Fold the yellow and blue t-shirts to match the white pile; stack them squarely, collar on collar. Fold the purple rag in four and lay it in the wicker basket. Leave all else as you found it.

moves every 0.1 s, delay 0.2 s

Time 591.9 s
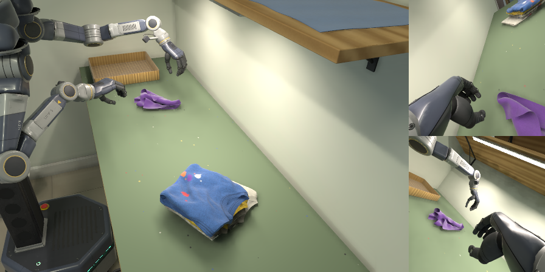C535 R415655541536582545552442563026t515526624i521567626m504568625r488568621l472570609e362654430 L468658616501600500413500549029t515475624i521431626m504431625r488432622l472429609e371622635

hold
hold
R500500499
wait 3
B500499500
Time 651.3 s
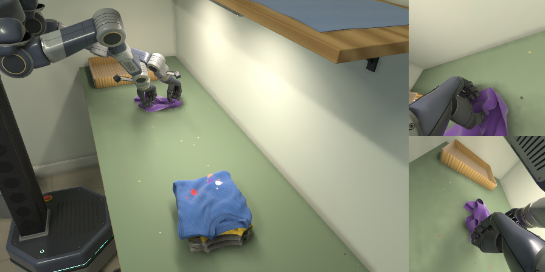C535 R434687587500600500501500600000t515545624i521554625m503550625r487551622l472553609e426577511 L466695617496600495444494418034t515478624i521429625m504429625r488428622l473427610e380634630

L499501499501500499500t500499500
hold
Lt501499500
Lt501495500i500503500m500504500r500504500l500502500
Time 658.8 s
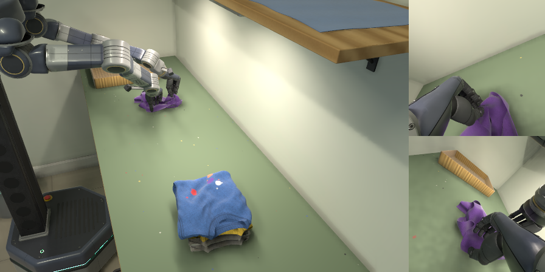C535 R441695596499599515490485598033t515524624i521571625m504571625r487571622l472574609e430599505 L466688617500600500430500428000t515468624i521453625m504454625r487453622l472451609e377633635

R499501492499500500500
R499501492t500496500
R500501492499500500500t500495501
R501501492498500500500
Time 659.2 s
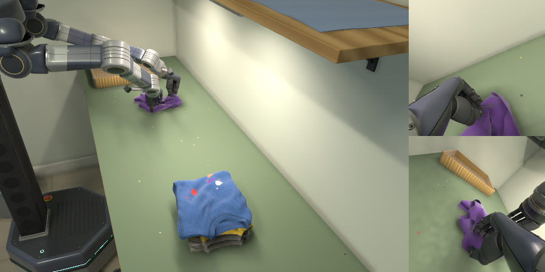C535 R441695593499599515490485598032t515525624i521571625m504571625r487571622l472574609e430598503 L466688617500600500430500428000t515468624i521453625m504454625r487453622l472451609e377633635

R500500493498500500500t500494501
R499501495498500500500
hold
R499501498
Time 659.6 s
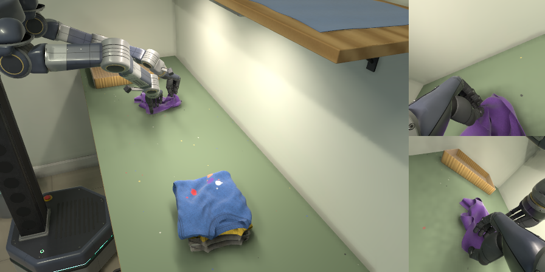C535 R441695591499599512490487599033t515523624i521571625m504571625r487571622l472574609e430597503 L466688617500600500430500428000t515468624i521453625m504454625r487453622l472451609e377633635

Rt501495501
hold
hold
R499502498496500500500t500494501
R499502498493500499500
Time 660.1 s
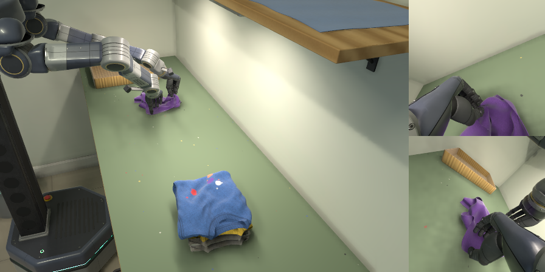C535 R441695591499599512490488599034t515523624i521571625m504571625r487571622l472574609e430596503 L466688617500600500430500428000t515468624i521453625m504454625r487453622l472451609e377633635

R499502499493500499500
R499502499494500499500
R499501499
L499499499
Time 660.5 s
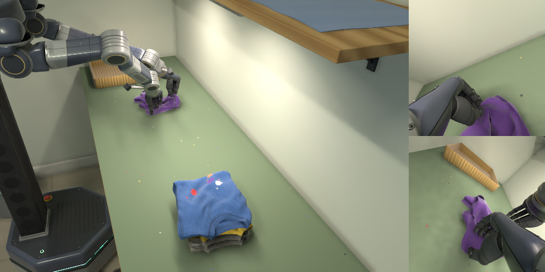C535 R441695590500600503490497599035t515522625i521571625m504571625r487571622l472574609e428591511 L466688617500600500430500428000t515468624i521453625m504454625r487453622l472451609e377633635

hold
Rt500498500
Rm501500500
hold
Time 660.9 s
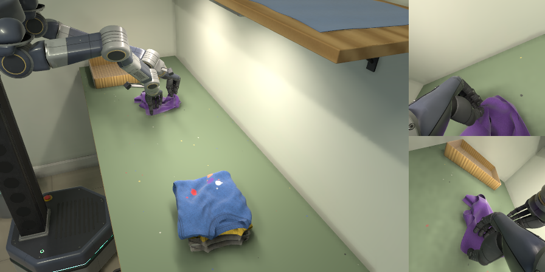C535 R441695590500600501490499599036t515520625i521571625m504571625r487571622l472574609e428590512 L466688617500600500430500428000t515468624i521453625m504454625r487453622l472451609e377633635

Rt500499500
hold
Rt500504500i500497501m500496501r500496500l500495500
Rt500506500i500496500m500496500r500495500l500494500e501505498
Ri500495500m500495500r500495500
Rt500506500i500493500m500494500r500495500l500495500
Rt500506500r500495500l500495500
Rt500506500i500494500m499495500r500495500l500495500
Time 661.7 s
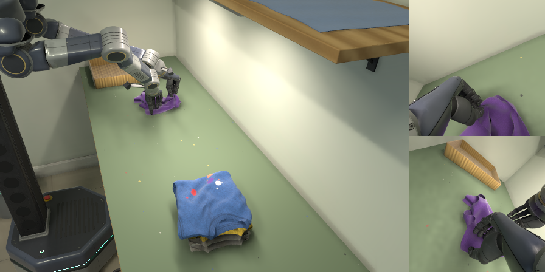C535 R441695590500600501490499599028t515525625i521568626m505567625r487566622l472568609e429591511 L466688617500600500430500428000t515468624i521453625m504454625r487453622l472451609e377633635

Rt500506499i500492499m499494499r500495500l500495500
Rt500506499i500492499m500494499r500495500l500496500
Rt500505500i500493500m500495500r500495500l500496500
Rt500504500i500495500m500496500r500495500l501496500
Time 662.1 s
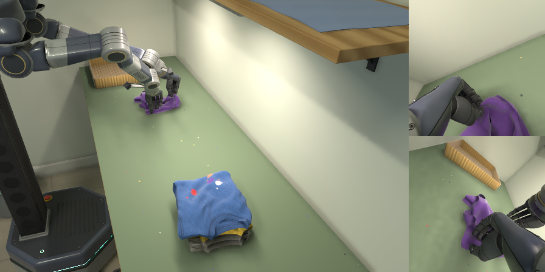C535 R441695590500600501490499599014t515532624i521560626m504560625r487560622l472561609e429591511 L466688617500600500430500428000t515468624i521453625m504454625r487453622l472451609e377633635

Rt500504500i500494500m500496500r500495500l501496500
Rt500506500i500493499m500495500r500495500l500496500
Ri500494499m500495500r500495500l500496500
Rt500507499i500495498m500495500r500495500l500496500
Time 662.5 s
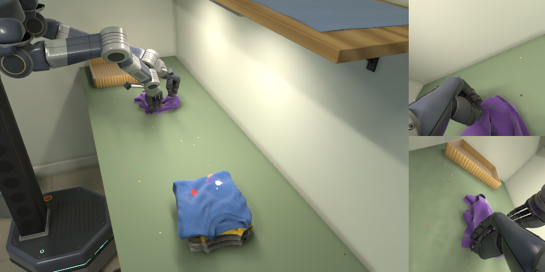C535 R441695590500600501490499599004t515535625i521553626m504555625r487554622l473556609e428591511 L466688617500600500430500428000t515468624i521453625m504454625r487453622l472451609e377633635

Rt500503499i500496499m500495500r500495500l500495500
Rt500507498i499498499m500499499l500495500
R500501500500500500500t501512497i499495499m500499499
Rt501517495i499493497m501498498
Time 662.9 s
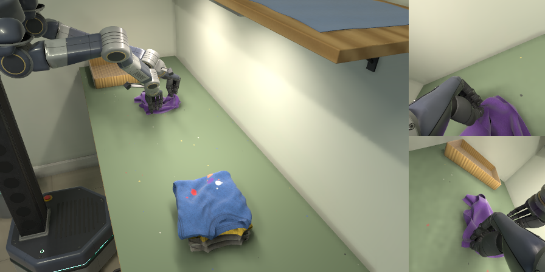C535 R441695590500600501490499599000t515536625i522550626m504549626r487548622l472551609e428591511 L466688617500600500430500428000t515468624i521453625m504454625r487453622l472451609e377633635

hold
R499501500
hold
hold
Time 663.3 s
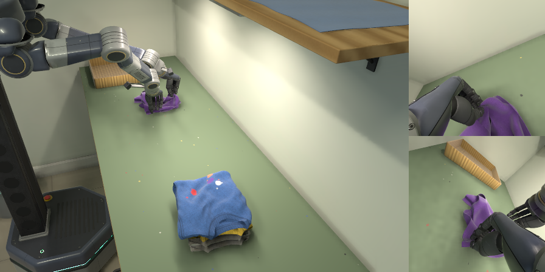C535 R441695590500600501490499599000t515538625i522551626m505550625r487547622l472548609e428591511 L466688617500600500430500428000t515468624i521453625m504454625r487453622l472451609e377633635

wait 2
R498498499e501503497
R497495499e501500496
R497491498500499500500e501498495
R495487497500498500500e500492495
R495486496e500491496
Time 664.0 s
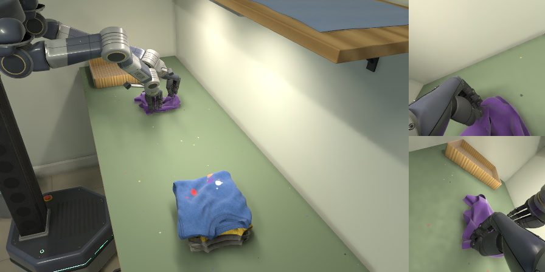C535 R441694590500600501490499599000t515538625i522552626m505551625r487547622l472548609e429590509 L466688617500600500430500428000t515468624i521453625m504454625r487453622l472451609e377633635

R496487497499499500500e499490497
R496490498
R496493499500499500500
R498496499
